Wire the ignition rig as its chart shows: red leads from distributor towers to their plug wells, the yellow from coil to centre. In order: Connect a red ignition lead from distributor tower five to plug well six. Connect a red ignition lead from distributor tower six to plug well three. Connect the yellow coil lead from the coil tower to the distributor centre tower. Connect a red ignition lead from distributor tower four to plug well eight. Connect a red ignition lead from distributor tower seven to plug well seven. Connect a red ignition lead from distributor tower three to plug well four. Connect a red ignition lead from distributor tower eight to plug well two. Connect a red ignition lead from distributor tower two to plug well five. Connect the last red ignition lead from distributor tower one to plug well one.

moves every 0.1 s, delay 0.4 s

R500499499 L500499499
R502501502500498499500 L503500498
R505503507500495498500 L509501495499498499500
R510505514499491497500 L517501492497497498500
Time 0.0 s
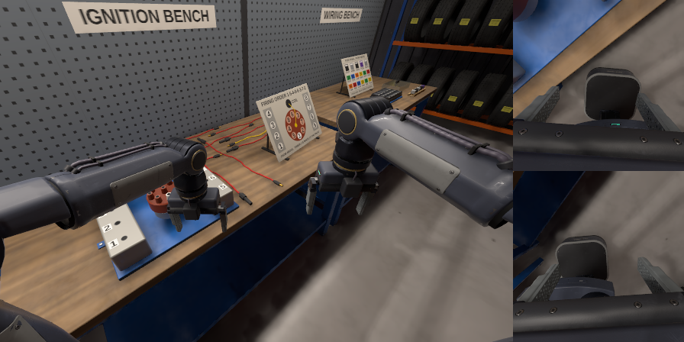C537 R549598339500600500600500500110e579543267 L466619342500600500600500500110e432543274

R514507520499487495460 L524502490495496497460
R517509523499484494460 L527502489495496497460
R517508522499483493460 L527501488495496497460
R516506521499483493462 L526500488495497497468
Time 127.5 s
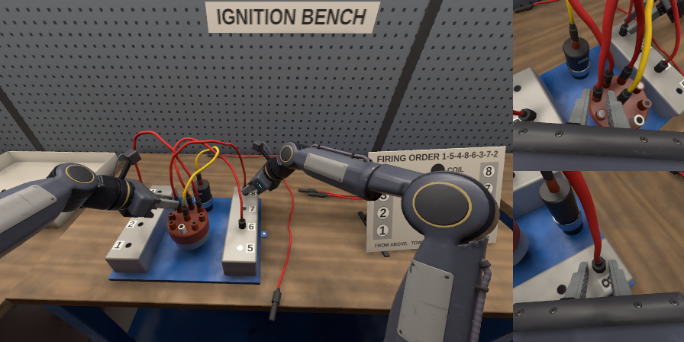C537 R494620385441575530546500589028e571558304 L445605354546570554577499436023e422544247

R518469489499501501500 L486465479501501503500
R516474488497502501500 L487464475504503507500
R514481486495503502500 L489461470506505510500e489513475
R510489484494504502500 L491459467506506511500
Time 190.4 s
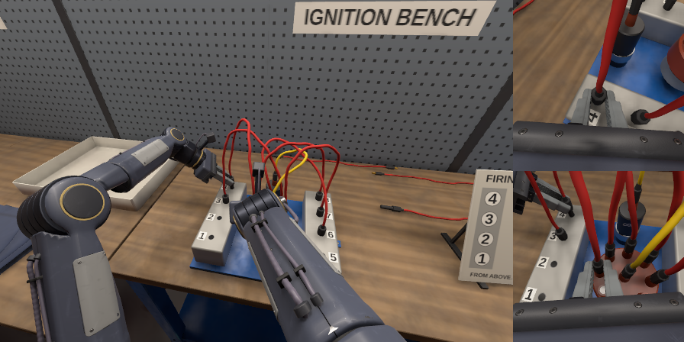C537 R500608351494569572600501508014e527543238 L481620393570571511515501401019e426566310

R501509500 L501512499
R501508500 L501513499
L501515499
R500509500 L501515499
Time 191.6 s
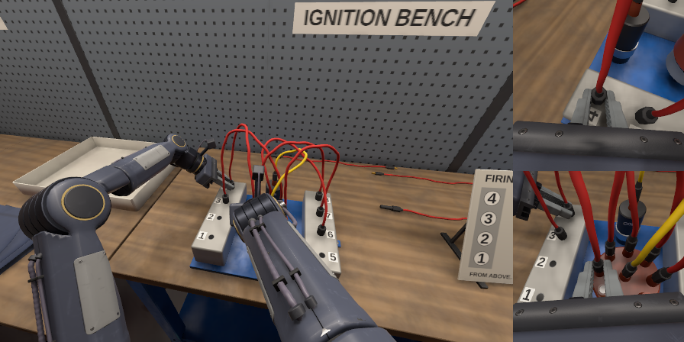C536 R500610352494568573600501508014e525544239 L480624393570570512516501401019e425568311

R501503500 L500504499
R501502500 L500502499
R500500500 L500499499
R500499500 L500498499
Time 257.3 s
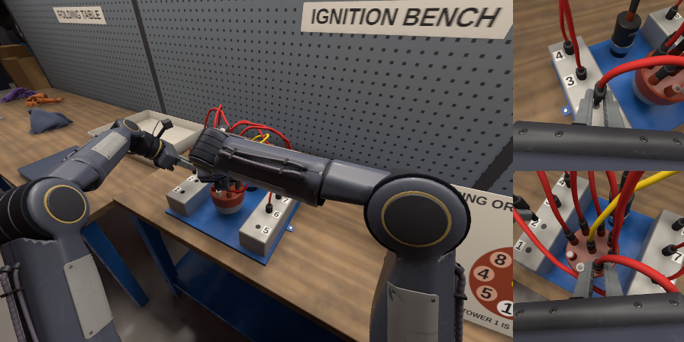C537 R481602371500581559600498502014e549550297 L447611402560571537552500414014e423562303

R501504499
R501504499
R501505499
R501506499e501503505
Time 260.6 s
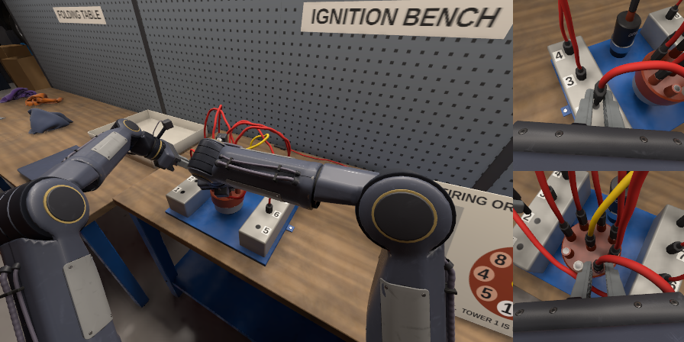C537 R481608371502581558600496502024e548552298 L447611402560571537552500414014e423562303

R501481485 L500504499
R500477483 L500505499499500500500
R499474481 L501505499
R500472479 L501505499499500499500
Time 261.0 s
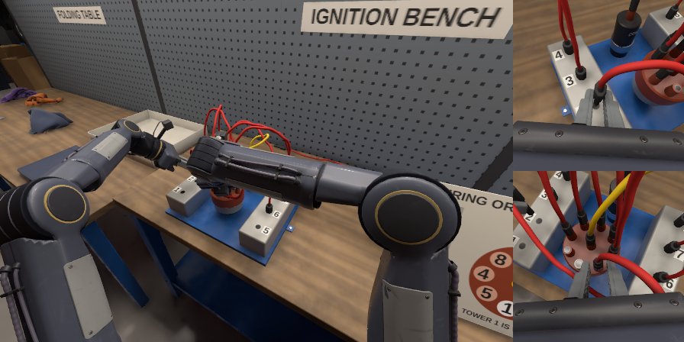C537 R481605369502581558600496502023e548551297 L447612402560571536552500414014e423562303

R501472479 L501504499499500499500
R501473480 L501504499
R500477483 L501503498
R500486490
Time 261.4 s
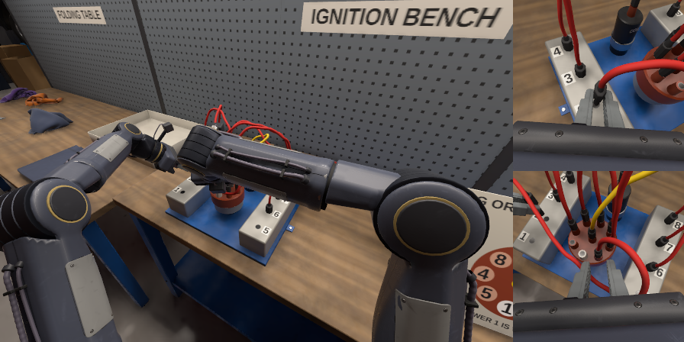C537 R481596363502581558600496502023e550548293 L447614402561571535552498414014e423563304

R501495496
L501499500499500500492
L501499500499500500492
L501499499500500500492
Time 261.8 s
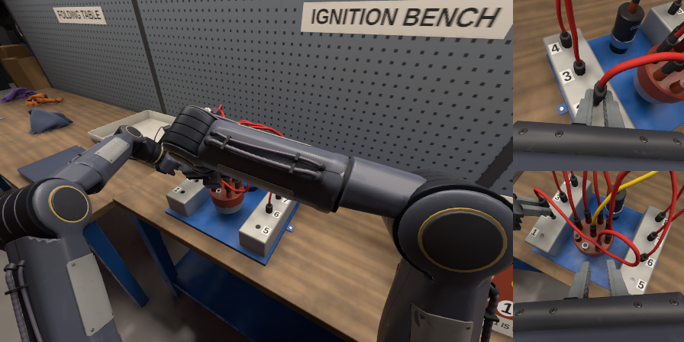C537 R481586355502581558600496502023e551546288 L447616402561571534552497414014e422563305

L501499498500500500491
hold
hold
hold
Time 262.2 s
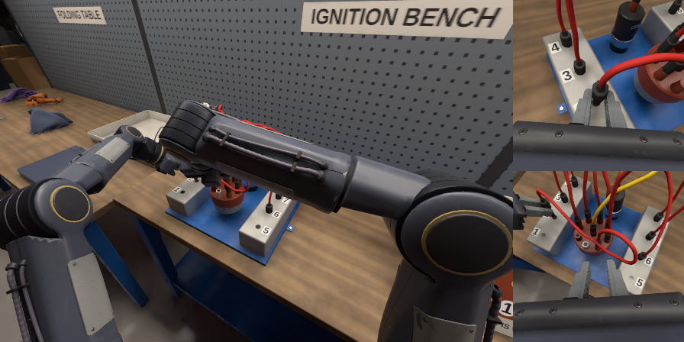C537 R481584354502581558600496502023e551545287 L447617402561571534552497414018e423564305

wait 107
R503492491
R507485483
R512482476
R518484474 L500498498
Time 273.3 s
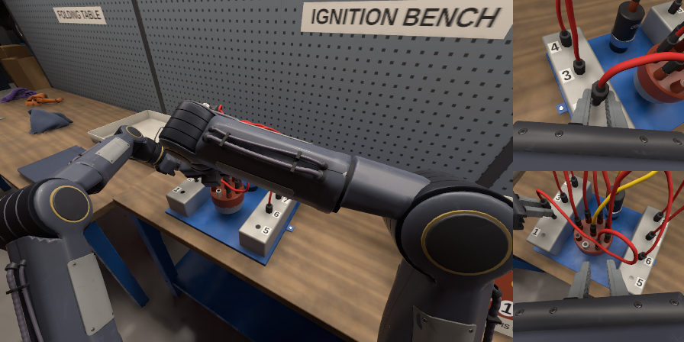C537 R481584354502581558600496502023e551545288 L447617402561572534552497414019e423564305

R522486473 L492496494500503504500
R524489473 L483492490501506510500
R527490471 L475492487501508514500
R530491469 L471493487500509516500
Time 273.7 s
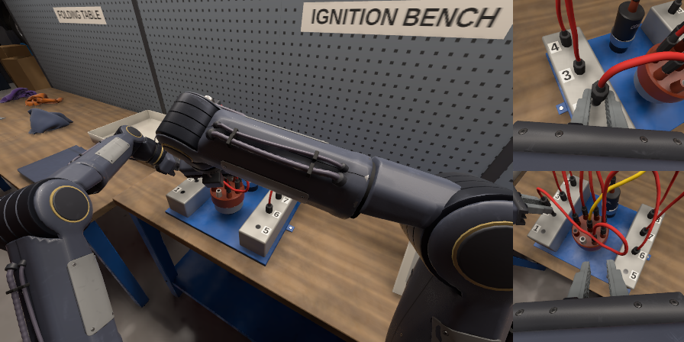C537 R485578346502581559600496502023e556543282 L447617402561571534552496414019e423564305

R531493469 L469497488500510517500
R531494470 L468499489500511517500
R532495470 L467503491500511517500
R531496472 L468506493500510517500
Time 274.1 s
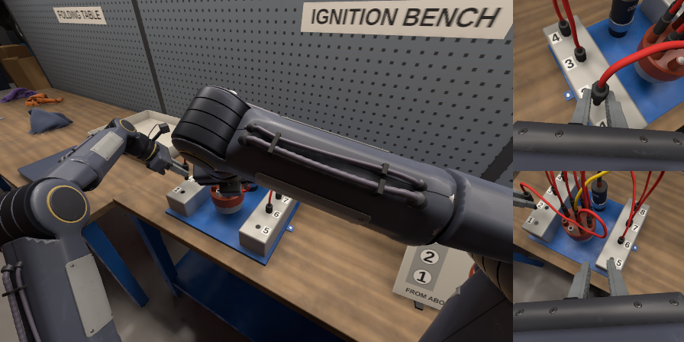C537 R494575336502581559600496502023e563541275 L439614398553580530544504410019e423562304

R529496474 L468509495500510518500
R523497479 L469510497500510517500
R514498487 L469512499500510517500
L469514500500510517500
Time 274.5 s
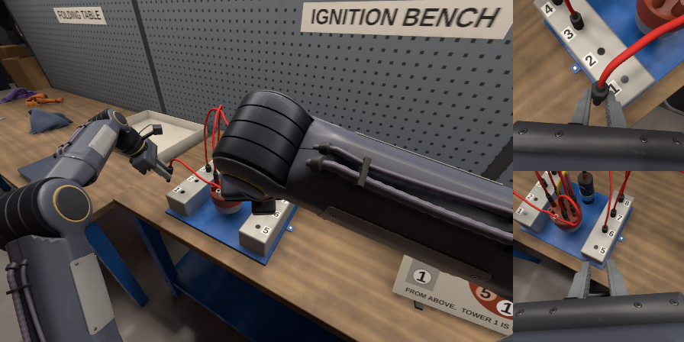C537 R507573324502581559600496503023e575541262 L425615394536590523527513405019e423563305

R501500499 L471516502500510518500
L471517503500510518500e508503506
L474517505501510517500
L475517507501510517500
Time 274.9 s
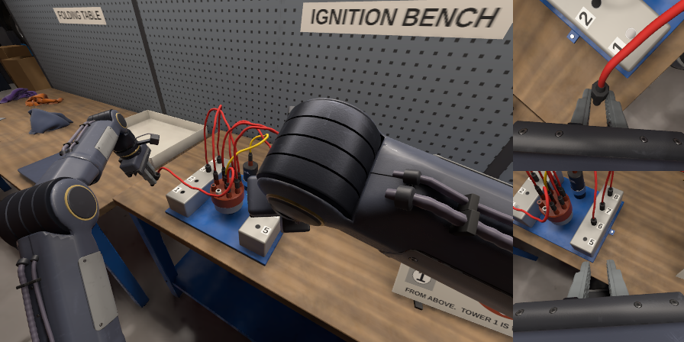C537 R515572317502581559600496503023e583543252 L412620394516597519509517402019e424565307

R500499499 L476518509501510517500
L479518510501510517500
L481519511500510518500
L483518512500510517500
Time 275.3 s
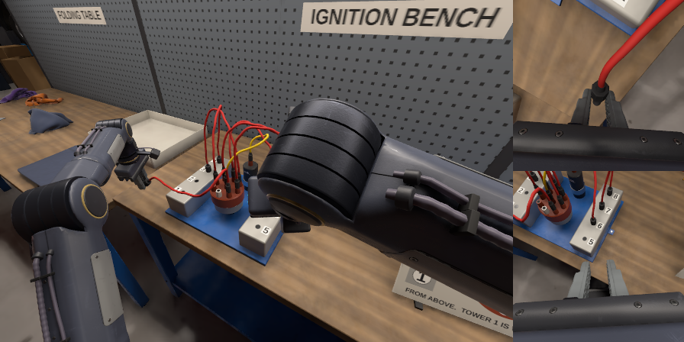C537 R515572317502581558600496502023e583543252 L400627395494598518490517402019e426566309

L485516514501510516500
L488515514501510516500
L492513514501509515500
L494511514501508514500
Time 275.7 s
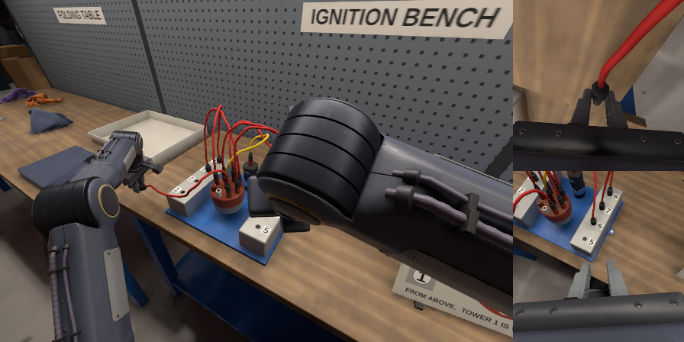C537 R515572317502581558600496502023e583543252 L391635400473594520472512405019e428569313

L496510513500507512500
L498508512500506510517
L498504507501503507500
L500501502501501503500
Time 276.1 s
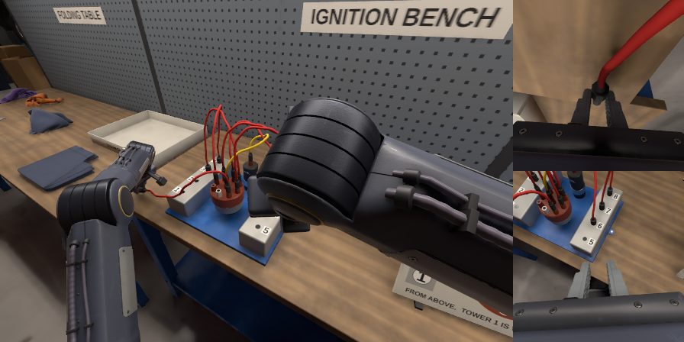C537 R515572317502581558600496502023e583543252 L386642406456586526457505410019e432572317

hold
hold
hold
hold
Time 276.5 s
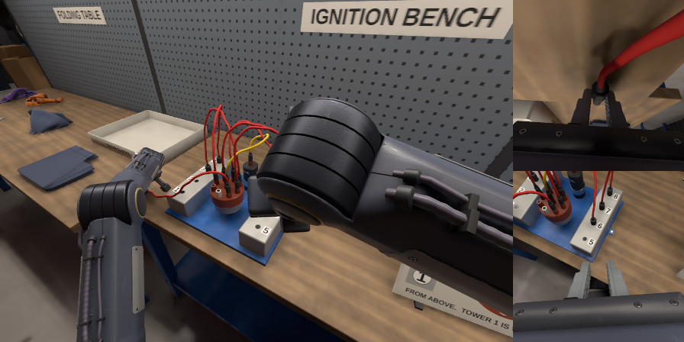C537 R515572317502581558600496502023e583543252 L385645410447580529451499413021e436576321

hold
hold
hold
hold
